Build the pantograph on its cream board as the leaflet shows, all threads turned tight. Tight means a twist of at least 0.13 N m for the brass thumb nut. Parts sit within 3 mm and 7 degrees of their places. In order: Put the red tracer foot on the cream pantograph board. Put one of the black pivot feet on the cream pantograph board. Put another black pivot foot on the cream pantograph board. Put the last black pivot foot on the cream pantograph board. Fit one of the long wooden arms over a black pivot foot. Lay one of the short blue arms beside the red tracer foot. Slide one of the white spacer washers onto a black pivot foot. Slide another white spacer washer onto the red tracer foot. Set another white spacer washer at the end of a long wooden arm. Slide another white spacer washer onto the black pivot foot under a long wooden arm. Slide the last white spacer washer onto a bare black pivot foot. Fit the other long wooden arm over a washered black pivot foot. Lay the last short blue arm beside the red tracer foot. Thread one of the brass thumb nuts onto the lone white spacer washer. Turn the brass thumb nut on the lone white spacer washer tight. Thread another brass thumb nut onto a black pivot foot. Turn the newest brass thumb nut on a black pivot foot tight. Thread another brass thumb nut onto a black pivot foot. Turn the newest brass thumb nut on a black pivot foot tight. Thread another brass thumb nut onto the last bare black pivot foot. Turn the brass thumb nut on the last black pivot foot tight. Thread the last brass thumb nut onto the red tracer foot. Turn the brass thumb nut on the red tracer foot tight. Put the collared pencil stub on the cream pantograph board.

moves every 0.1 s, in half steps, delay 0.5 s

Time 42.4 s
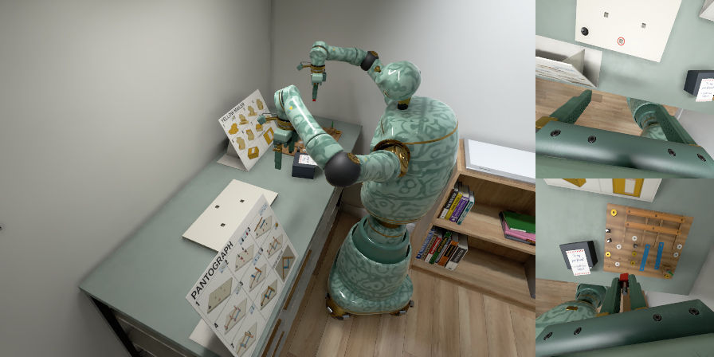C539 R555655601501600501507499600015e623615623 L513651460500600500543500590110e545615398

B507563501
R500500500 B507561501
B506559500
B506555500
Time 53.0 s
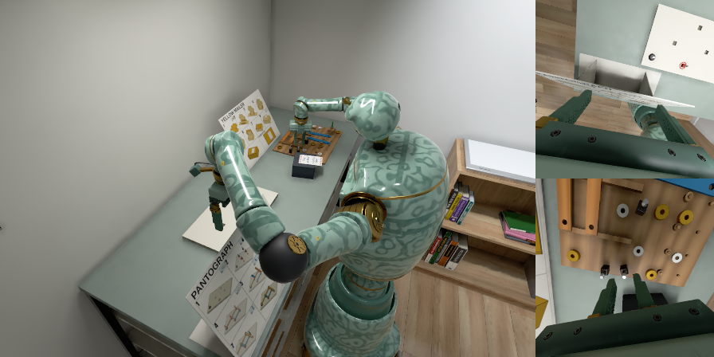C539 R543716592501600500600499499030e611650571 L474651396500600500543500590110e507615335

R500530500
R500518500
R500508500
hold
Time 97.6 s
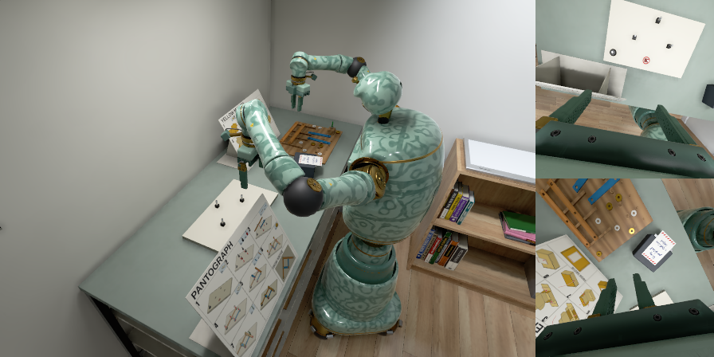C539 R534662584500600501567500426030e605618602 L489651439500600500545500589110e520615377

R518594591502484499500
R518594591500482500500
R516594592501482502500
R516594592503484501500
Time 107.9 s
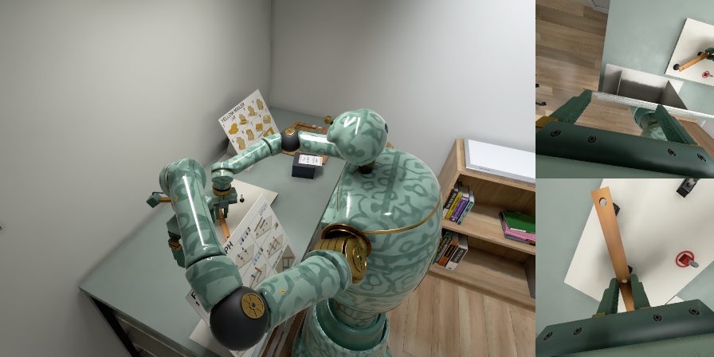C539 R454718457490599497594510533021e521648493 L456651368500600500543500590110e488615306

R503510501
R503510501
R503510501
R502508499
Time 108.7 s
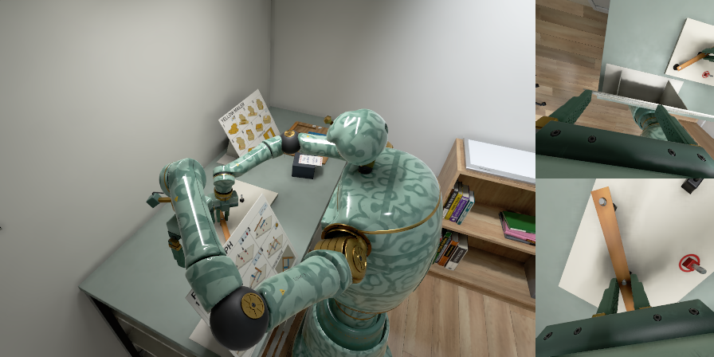C539 R454723457489599496594512533021e522651494 L456651368500600500543500590110e488615306

hold
hold
R500504500503500490500
R500508500505500484500
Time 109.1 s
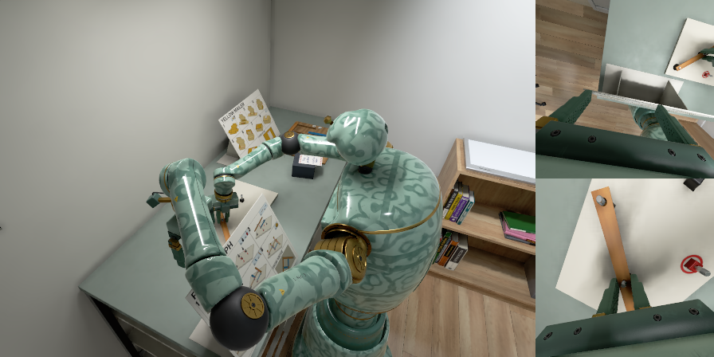C539 R454725457489599496594512533021e522652494 L456651368500600500543500590110e488615306

R500508500506500485500
R500504500505500490500
hold
hold
hold
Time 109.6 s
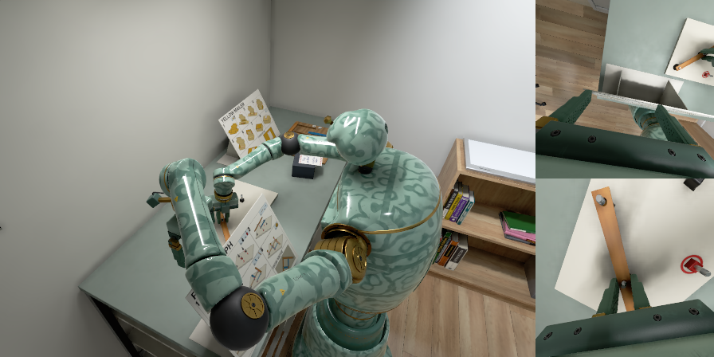C539 R454725457493600497594507533021e520653490 L456651368500600500543500590110e488615306

R500500500500500500510
R500500500500500500509
R502500499
hold
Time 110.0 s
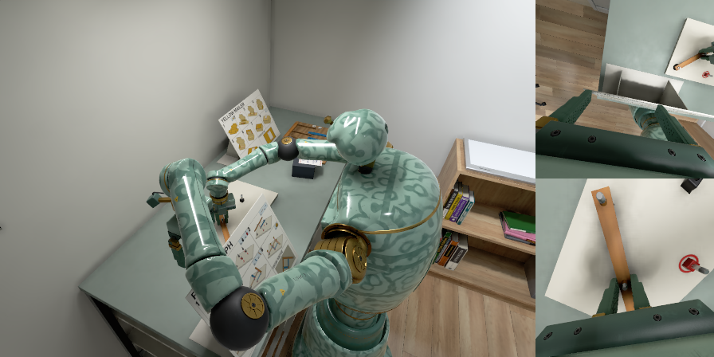C539 R454726457500600500594500533021e519653485 L456651368500600500543500590110e488615306

R502490499
R500476500
R503448503500502500500
R510418509500504500500
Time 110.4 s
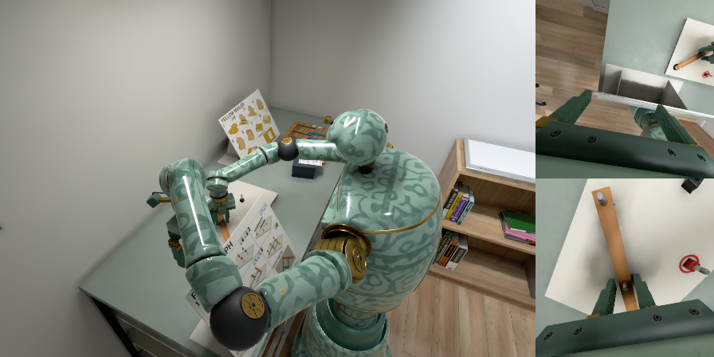C539 R454726457500600500594500533030e519653485 L456651368500600500543500590110e488615306

R524400526500508500500
R541396547500514500500
R555396562500518500500
R564400569499520498500
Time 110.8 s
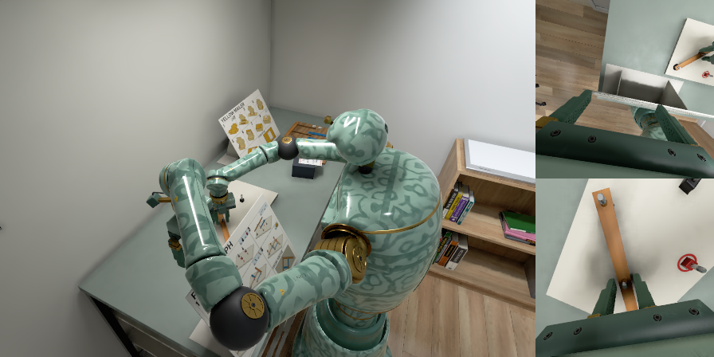C539 R454723458500600500594500533030e519650487 L456651368500600500543500590110e488615306

R568404574499522498500
R568406576499524498500
R568406574499524498500
R568406574499522498500
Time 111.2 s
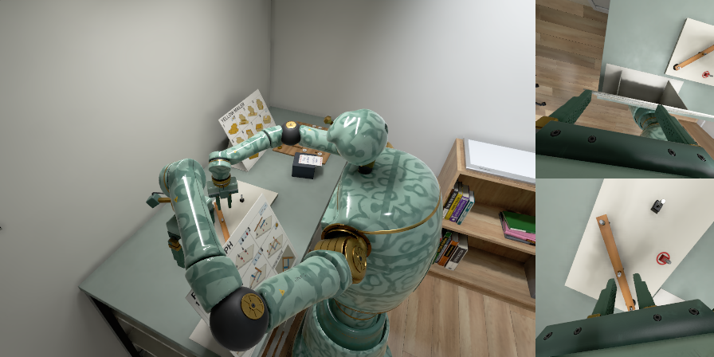C539 R460703464499600500597501526030e525636501 L456651368500600500543500590110e488615306

R568406576501522497500
R569410578501524497500
R572422581499526498500
R572446581499526498500
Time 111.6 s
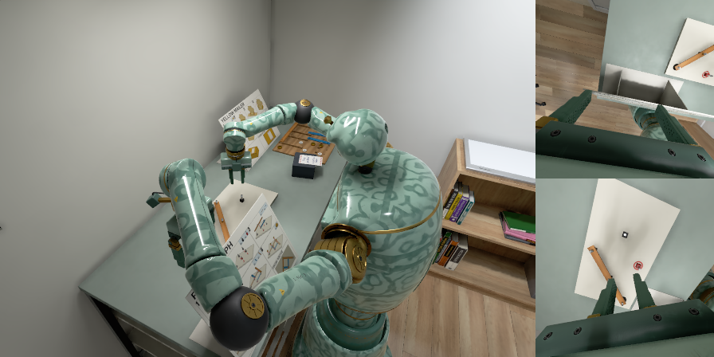C539 R473683480499600500599501510030e539623516 L456651368500600500543500590110e488615306

R563468572501522497500
R545486550501514497500
R526496527499508498500
R510500511
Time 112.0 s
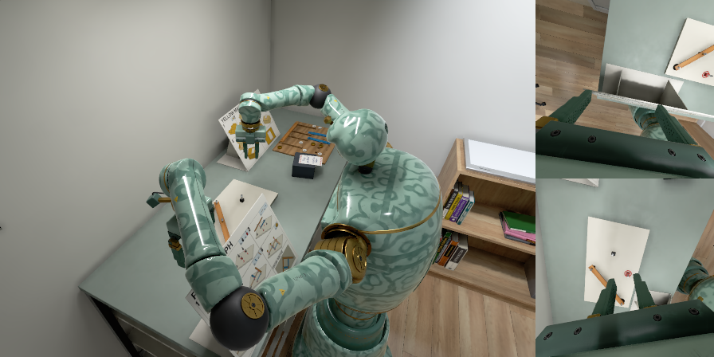C539 R487664496499600500600501493030e556614525 L456651368500600500543500590110e488615306

hold
R500500500502500499500
R502500499
hold
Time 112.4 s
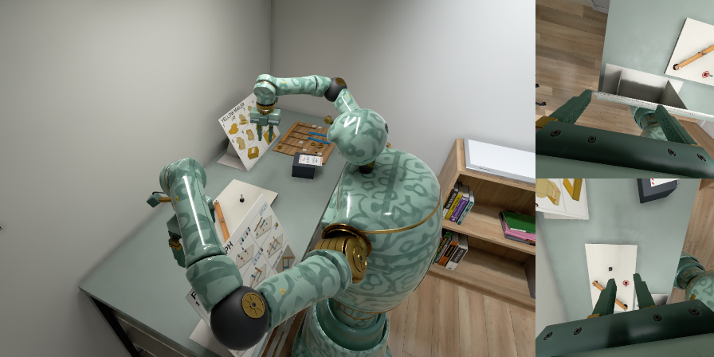C539 R498658508500600500598500480030e567613530 L456651368500600500543500590110e488615306

B500496500
B500486500
B500472501
B500460501
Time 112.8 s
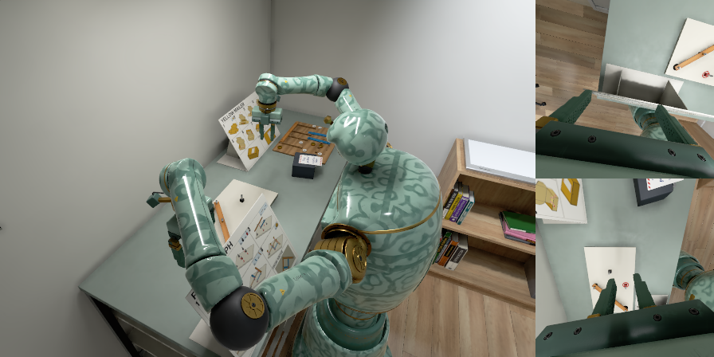C539 R499658509500600501598500479030e567613530 L456651368500600500543500590110e488615306

B500452502
B500451502
B500456502
B500466501
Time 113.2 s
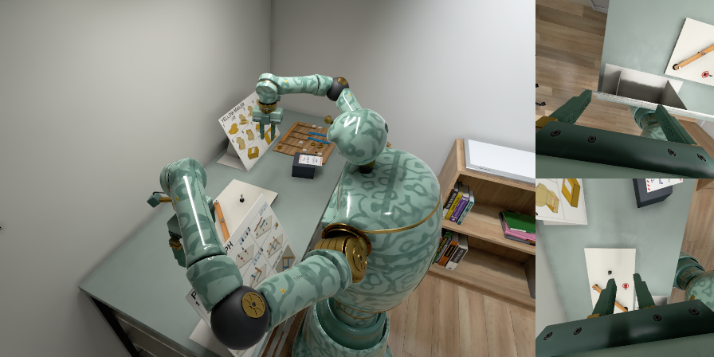C539 R500658512500600501598500479030e570613535 L457651371500600500543500590110e490615311

B500479500
hold
hold
hold
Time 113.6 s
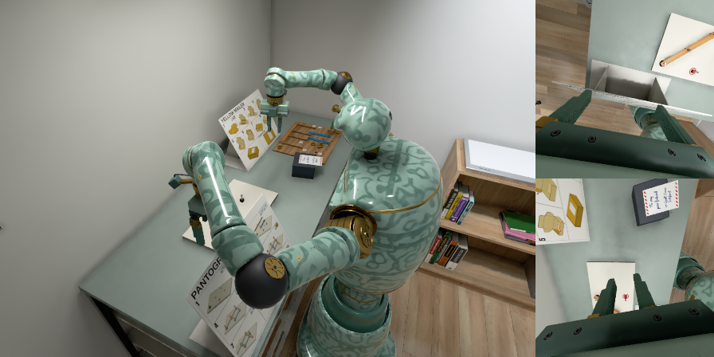C539 R508658530500600500598500479030e578613553 L466651389500600500543500590110e499615328

hold
hold
hold
hold
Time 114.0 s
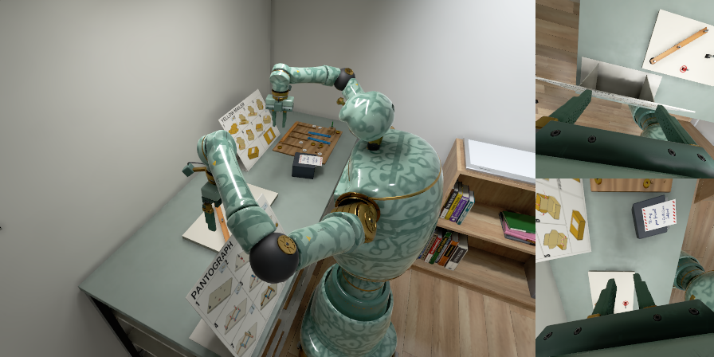C539 R512658537500600500598500480030e580613558 L470651395500600500543500590110e502615333

R510498511500494500500
R522500528500488500500
R540504556500478500500
R555510576500470500500
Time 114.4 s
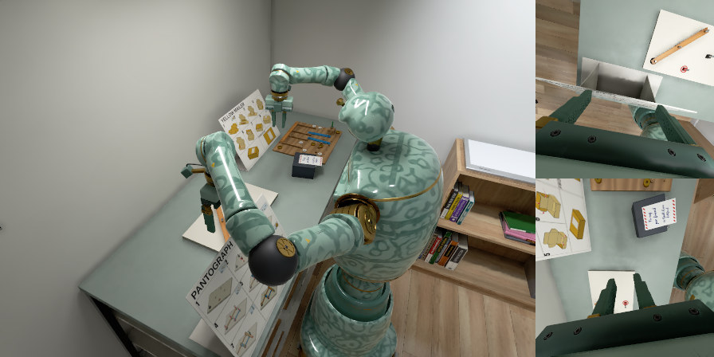C539 R511658536500600501598500479030e580613558 L469651395500600500543500590110e501615333

R566526590500464500500
R570546595500462500500
R568564595500460500500
R567574592502462499500
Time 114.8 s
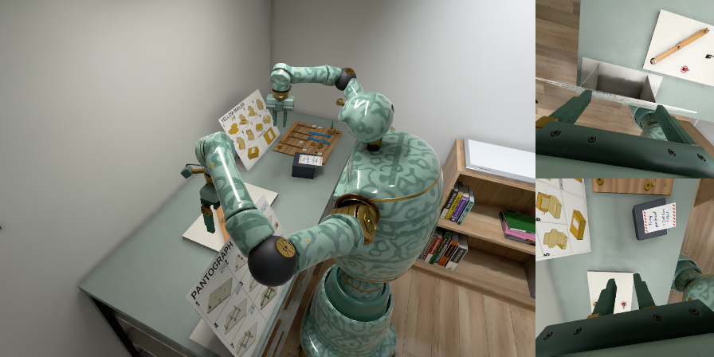C539 R514659540500600501599500486030e585614560 L469651395500600500543500590110e502615333

R565578588502464499500
R565578588502464499500
R563578588500462500500
R563578588500462500500
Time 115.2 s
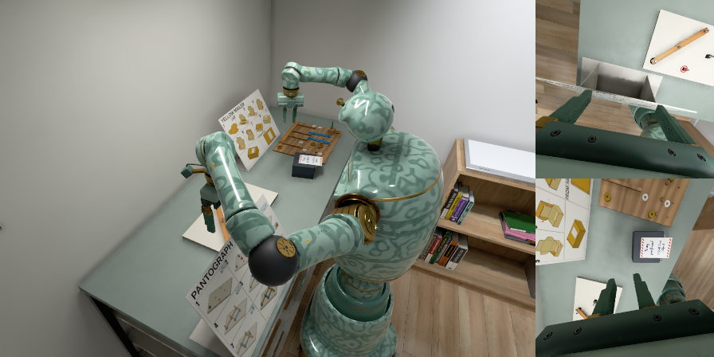C539 R528666559500600500599500512030e601622566 L469651395500600500543500590110e502615333

R563578587502464499500
R563578588502464499500
R564578590502464499500
R563578588501464502500
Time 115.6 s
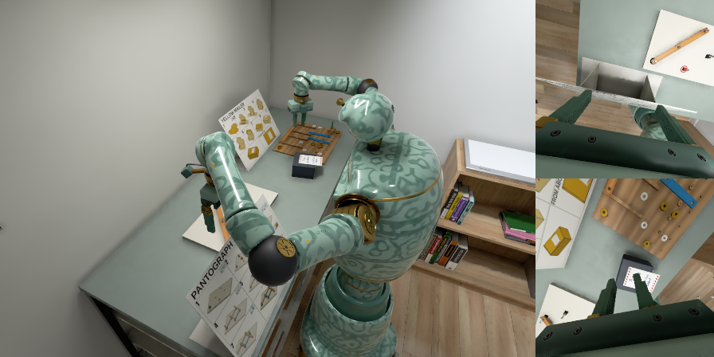C539 R541682578500600500593500538030e615632568 L469651395500600500543500590110e502615333

R561578589501464502500
R561576589503464501500
R560572585502464499500
R556566580502466499500
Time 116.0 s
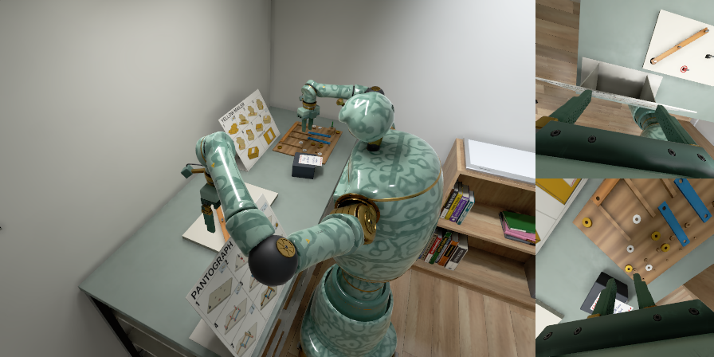C539 R555699596501600500579499561030e622639568 L469651395500600500543500590110e502615333

R542550564503474501500
R525530542503484501500
R511514520
hold
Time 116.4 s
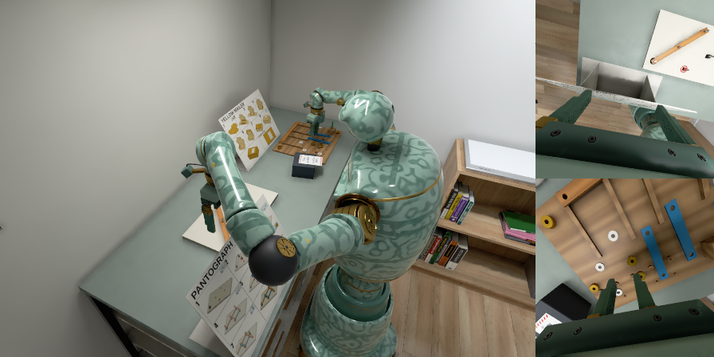C539 R568715615501600500560500580030e620643568 L469651395500600500543500590110e502615333

R498498501
hold
hold
R499506498500498500500
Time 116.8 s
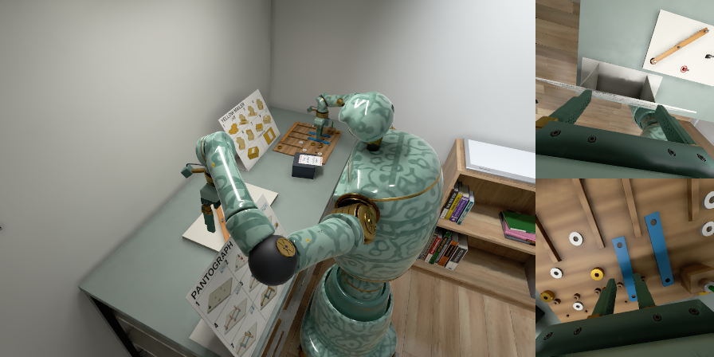C539 R577725627501600500546499589030e614646569 L469651395500600500543500590110e502615333

R499512498
R499522498
R497530499
R499526498
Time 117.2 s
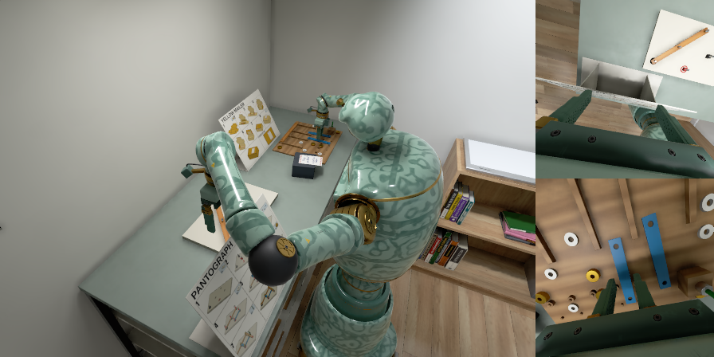C539 R577725627501600501546499589030e614646569 L469651395500600500543500590110e502615333

R500518500
hold
hold
hold
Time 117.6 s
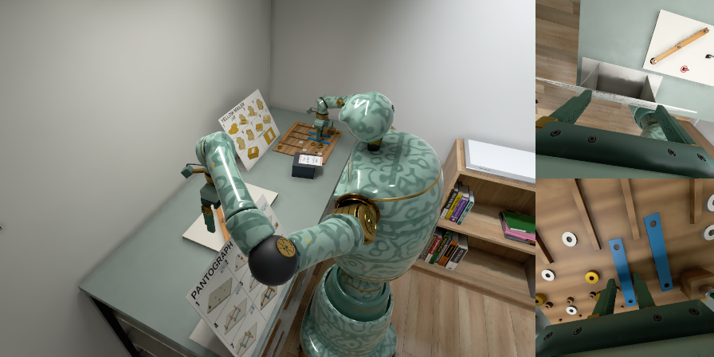C539 R577729627501600500546499589030e612648569 L469651395500600500543500590110e502615333

R499500498500500500470
hold
hold
hold
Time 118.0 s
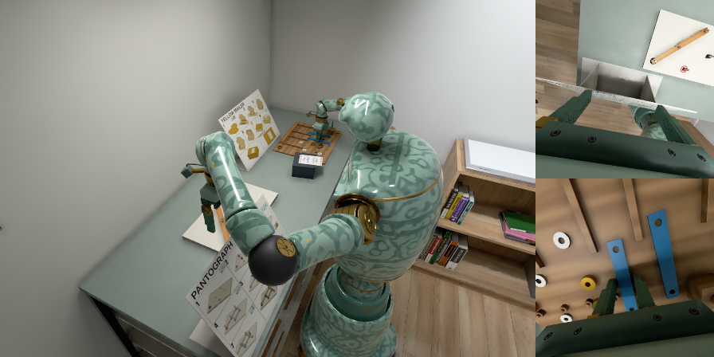C539 R576732627501600501546499589030e611649569 L469651395500600500543500590110e502615333

hold
hold
R502484499
R499466498
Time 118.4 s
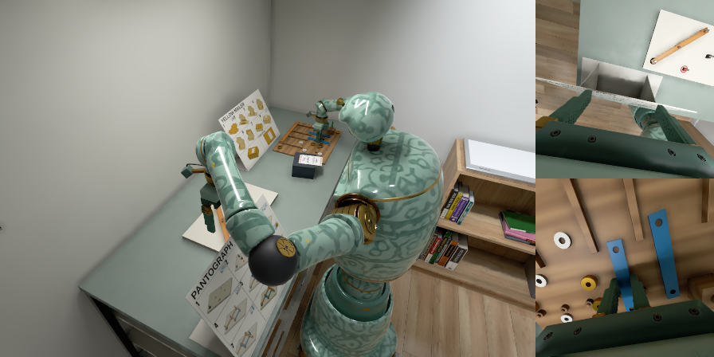C539 R576732626501600501546499589021e611649569 L469651395500600500543500590110e502615333

R490436484500502500500
R478412467500506500500
R462404443500508500500
R449416424499512498500
R438442409501514496500
R434468404499514496500
